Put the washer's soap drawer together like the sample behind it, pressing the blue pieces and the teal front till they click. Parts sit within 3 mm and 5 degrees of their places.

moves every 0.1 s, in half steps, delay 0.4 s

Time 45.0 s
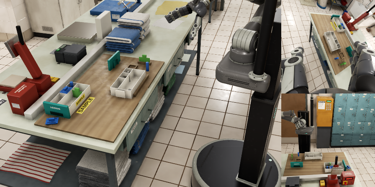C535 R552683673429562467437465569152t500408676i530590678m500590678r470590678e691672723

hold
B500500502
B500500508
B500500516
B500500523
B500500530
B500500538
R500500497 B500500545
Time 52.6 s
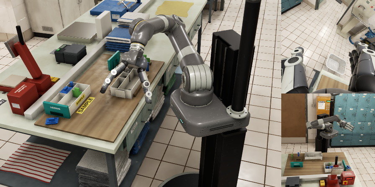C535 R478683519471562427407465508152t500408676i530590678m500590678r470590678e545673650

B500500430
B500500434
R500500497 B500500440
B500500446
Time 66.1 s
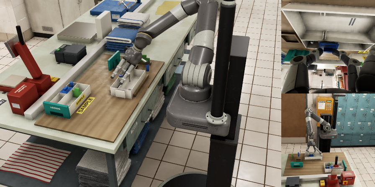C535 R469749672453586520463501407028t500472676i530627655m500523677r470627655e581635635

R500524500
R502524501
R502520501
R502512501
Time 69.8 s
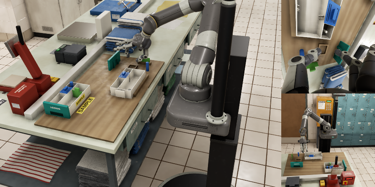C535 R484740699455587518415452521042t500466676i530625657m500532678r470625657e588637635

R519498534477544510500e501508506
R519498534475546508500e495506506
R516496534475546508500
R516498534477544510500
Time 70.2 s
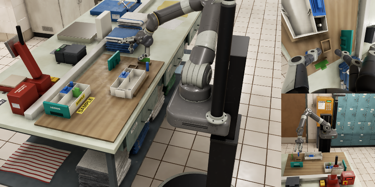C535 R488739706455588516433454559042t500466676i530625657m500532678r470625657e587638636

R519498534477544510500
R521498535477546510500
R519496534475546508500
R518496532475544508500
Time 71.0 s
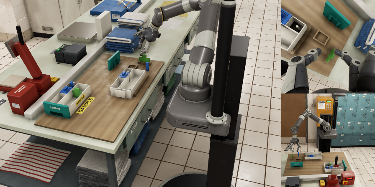C535 R496738721454587515497482598042t500466676i530625657m500532678r470625657e584640639

R509518515489520504500
R507524511
R502518507
R500508503
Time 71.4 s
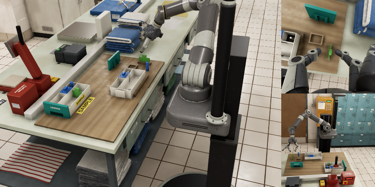C535 R500738728452587515530500595042t500466676i530625657m500532678r470625657e583642641

hold
R501500498
R502500501500502500500
hold
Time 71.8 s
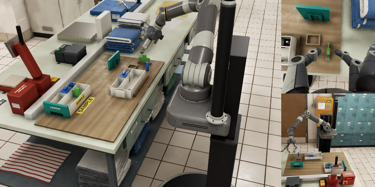C535 R501742730452587515535504593042t500466676i530625657m500532678r470625657e582644642

hold
R501514498t500504500m500497500
R501530498m500496500
R500540500t500505500m500496500
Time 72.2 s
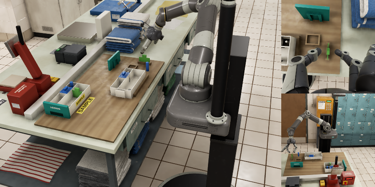C535 R501742730452587515536504593042t500466676i530625657m500532678r470625657e582644642

R498538499t500504500m500496500
R498532499t500501500m500499500
R500522500t500506499i500498502m500491498r500498502
R500512500t500502500i500499500m500498500r500499500
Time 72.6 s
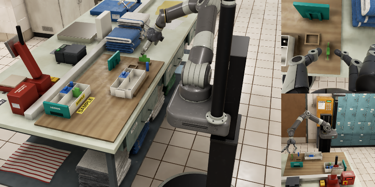C535 R501747730453587515536504593036t500469676i530625657m500529678r470625657e582646644

R500506500t500505499i500499501m500493499r500499501
Rt500499500i500501498m500502501r500501499
Rt500499501i500504496r500504496
Rr500503497
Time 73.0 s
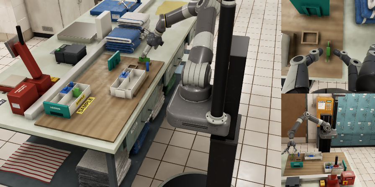C535 R501753730452587515536504593026t500473675i530624658m500523677r470624658e582649645

Rr500503497
Rt500504500i500504497m500497500r500503497
Rt500505500m500496501
Rt500505500r500503497
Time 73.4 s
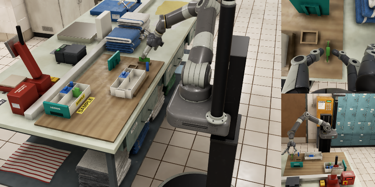C535 R501753730452587515536504593027t500474676i530621660m500524678r470622659e582649645

Rt500505500m500495500
Rt500505500m500494500
Rt500505500m500494500
Rt500505500m500495500
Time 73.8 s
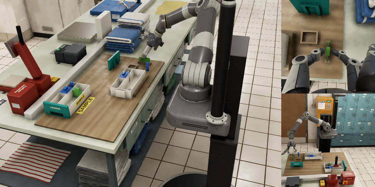C535 R501753730453587515536504593020t500477676i530624657m500521678r470621660e582649645

Rt500505500m500494500
Rt500509496i500497502m500485493r500502498
Rt500517492i500493506m500471485r500499501
R500498500t500525486i500493506m500461476r500495504
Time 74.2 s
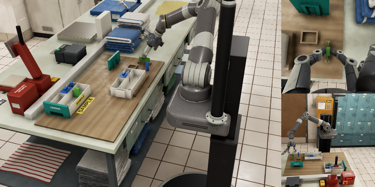C535 R501753730453587515536504593010t500482676i530625657m500515679r470621660e582649645

R500480500t500524487i500492506m500463477r500493505
R498456496t500525487i500492506m500461477r500492506
R495430483i500492506r500492505e507464475
R491420467t500524488i500492505r500492505e509452464
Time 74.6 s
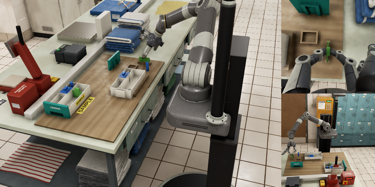C535 R501753730453587515536504593005t500485675i530619662m500513678r470618663e582649645

R487436440i500492505r500493504e504438451
R478462413501500498500i500492505r500493504e501432444
R474482402503500500500i500492504r500493504
R474492399503500500500
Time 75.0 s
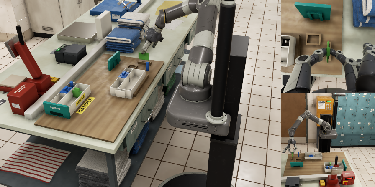C535 R500740726453587516536503593005t500485675i530609669m500513678r470608670e583641640

R474496399501500498500i500496502r500496502
R472496398501500498500i500495502
R474496396501500498500
R474496399503502500500r500498501
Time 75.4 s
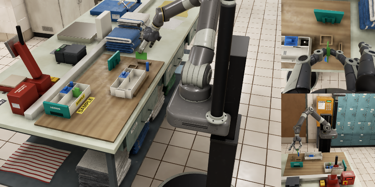C535 R495734706453587518537501593005t500485675i530599674m500513678r470600674e582626627

R474500402503502500500e477462443
R477506411501500498500
R486516445
R493524477
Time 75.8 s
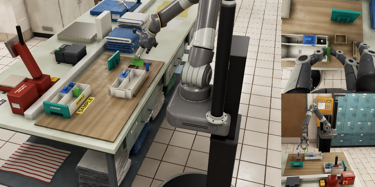C535 R489734683454587521538498592005t500485675i530595676m500513678r470598675e577615613

R498520493
R500508497
R500502497
hold
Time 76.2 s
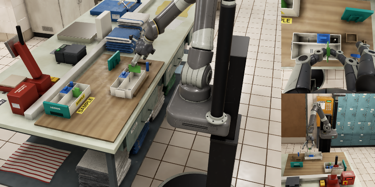C535 R485737670455587522538497592005t500485675i530594676m500513678r470597676e572611607

hold
hold
R500504500504500498500
R500508500505502497500
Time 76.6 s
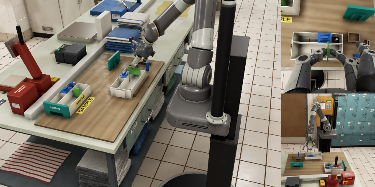C535 R485738669455587521538497592005t500485675i530594676m500513678r470597676e572611608

R498508499
R498508499
R502510501
R500512500
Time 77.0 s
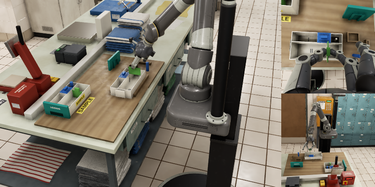C535 R485739670456587523539495592005t500485675i530594676m500513678r470597676e570610607

R498518499
R501526498
R500530500
R500532500
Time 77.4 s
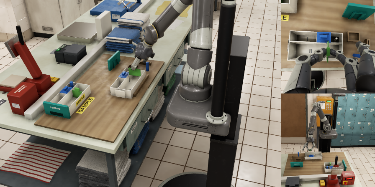C535 R485741670456587523539495592005t500485675i530594676m500513678r470597676e569611609

R500532500
R501528498
R501518498
R500512500
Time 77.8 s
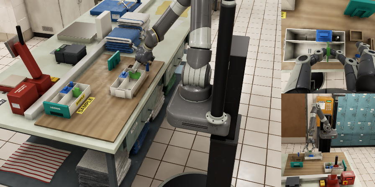C535 R485748670456587523539495592005t500485675i530594676m500513678r470597676e566613613

R500508500
R500506500
hold
R500504500500500500500
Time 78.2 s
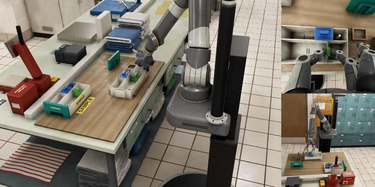C535 R485753669456587523539495592005t500485675i530594676m500513678r470597676e564615616

hold
hold
R500502500t500518492m500470484
Rt500506498m500489496
Rt500499500m500501500
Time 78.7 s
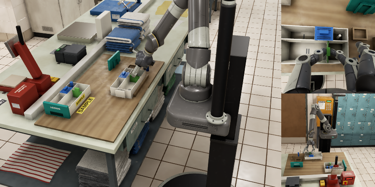C535 R485753670456587524539494592005t500485675i530594676m500513678r470597676e564615617

R500498500t500498500m500501500
R500482500t500497500m500502500
R502464504t500496500m500503500
R508456512500506500500t500487500i500514493m500513499r500514492
R514460524497512500500i500520489m500512499r500520488
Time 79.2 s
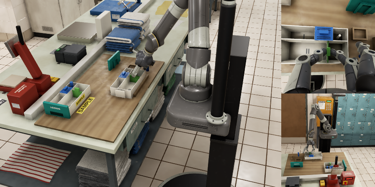C535 R485753670456587524539494592009t500484675i530594676m500515679r470597676e564615616

R518472541496520499500i500522486m500508500r500520487
R525484551496528499500i500516489r500513490
R529490557494534498500t500499500i500511492r500509493
R532490562494536498500i500506495r500506495
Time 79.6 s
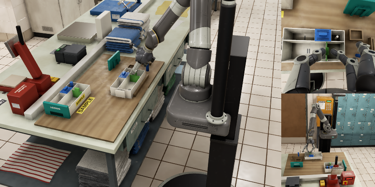C535 R486745671457587525542495591024t500476676i530602673m500523678r470604672e567612611

R532488565497536497500e473500501
R534490563495534496500i500502498e472502506
R534490563495534496500i500503497
R532490562495534496500
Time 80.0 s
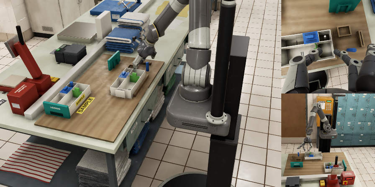C535 R492742683464588530561498579035t500470676i530623659m500528678r470622659e562610609

R527496553497532497500
R520502539497526497500i500504496
R511514524498514499500
R506524512
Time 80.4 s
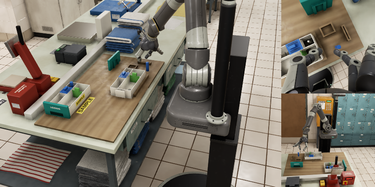C535 R500740698474590534580500560035t500470676i530622659m500528678r470624657e556611611

R503518505
R503508503
hold
hold
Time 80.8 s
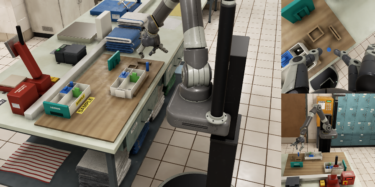C535 R504741705480592535588501547035t500470676i530622659m500528678r470624657e552614615

hold
R500514500
R500530500
R498540499
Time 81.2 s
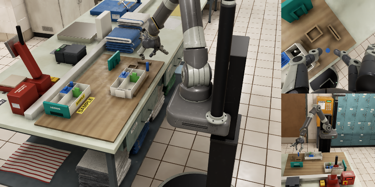C535 R504743706481591536588500547035t500470676i530622659m500528678r470624657e552614616

R498540499
R501532498
R501522498
R500514500
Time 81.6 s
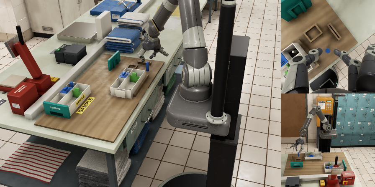C535 R504749706481591536588500548035t500470676i530622659m500528678r470624657e551616619

R500506500
R500502500
hold
hold
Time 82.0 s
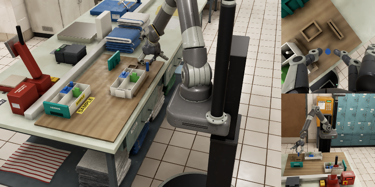C535 R504754706481591536588500547035t500470676i530622659m500528678r470624657e549619622

Rt500504500i500503498m500495500
Rt500511500m500488500
Rt500511500m500488500
Rt500503499i500501499m500495498
Rt500511496i500496504m500483493r500497502
Rt500517493i500493506m500473487r500493506
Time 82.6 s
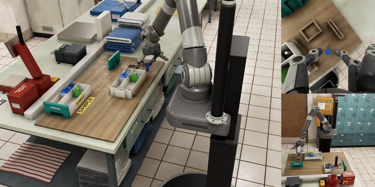C535 R504755706481591536588500547031t500472676i530623658m500526678r470624657e549619622

R500496500t500523490i500493506m500467483r500493506
R500480500t500524490i500492506m500466482r500492506
R497462497t500523490i500492506r500492506
R484446487t500522490i500492506r500492506e505478465
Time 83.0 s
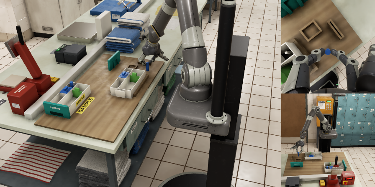C535 R504755706481591536588500547014t500479675i530623659m500516677r470622659e549619622

R465438477501500498500i500492505m500467483r500492505e494474457
R442450463t500521490i500493505
R427468454500500497500
R422478450t500520491i500496502m500468484r500495503
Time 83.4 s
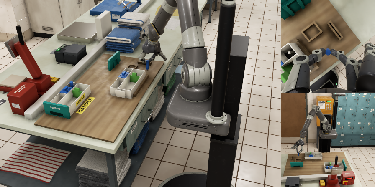C535 R504749705481591536588500547012t500481675i530613667m500516677r470613667e550615617

R422478450501500498500i500502499r500494503
R427482451501500498500i500502498r500494503
R433488456i500499500
R456506472i500498501r500496502
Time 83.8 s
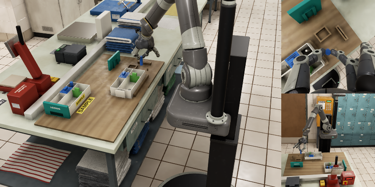C535 R490739697482591536588499547012t500481674i530606672m500516677r470605671e543611608

R480520489i500495503
R494518498
R498508499
hold
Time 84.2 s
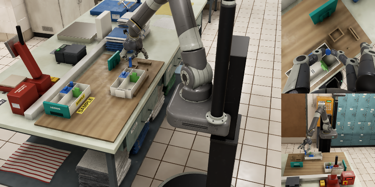C535 R475736687483591537588498547012t500481675i530604672m500516677r470599675e535610602

hold
hold
R500508500
R500516500499500502500
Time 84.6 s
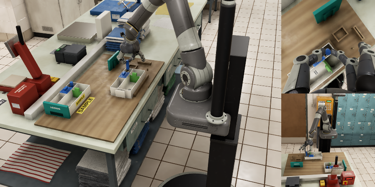C535 R474739686483591537588498547012t500481675i530601674m500516677r470596676e534611603

R502520501
R502516501
R500512500
R500512500
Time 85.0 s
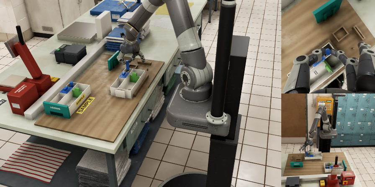C535 R474741686482591537588498547012t500481675i530600674m500516677r470596676e533612604

R500516500
R501520498
R501522498
R500524500
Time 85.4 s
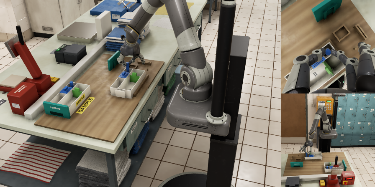C535 R474744686482591536588499547012t500481675i530600674m500516677r470596676e532613606

R500522500
R500518500
R498514499
R500514500
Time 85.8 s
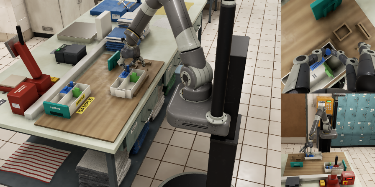C535 R474749686482591536588499547012t500481675i530600674m500516677r470596676e529614608

R501514498
R501518498
hold
hold
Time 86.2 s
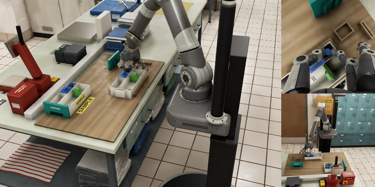C535 R474752686482591537588499547012t500481674i530600674m500516677r470596676e527616609

R501510498
R501502498
R501496498e512498504
R501490498
R500490500
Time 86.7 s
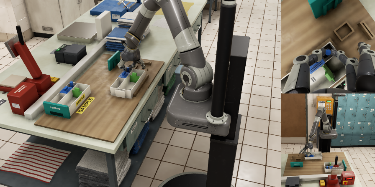C535 R474752686482591537588499547012t500481674i530600674m500516677r470596676e527616609

hold
hold
hold
R500502500t500515494m500475489r500499500
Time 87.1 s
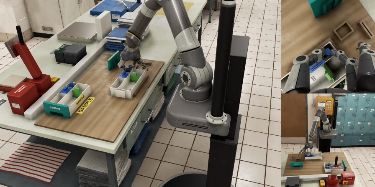C535 R474751686482591536588498547012t500481674i530600674m500516677r470596676e529615609

R500504500t500505498m500491497
R500504500t500499500m500501500r500501500
R501498498t500498500m500502500r500501500
R501480498t500497500m500503500
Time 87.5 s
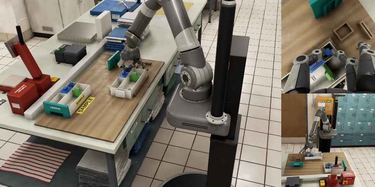C535 R474751686482591536588498547012t500481674i530600674m500516677r470596676e529615609

R499464502t500496500m500503500
R493456512500504500500t500494500i500512493m500506500r500514492
R487460523500508500500i500514491m500506500r500517490
R479474532500518500500t500496501i500512492r500516490
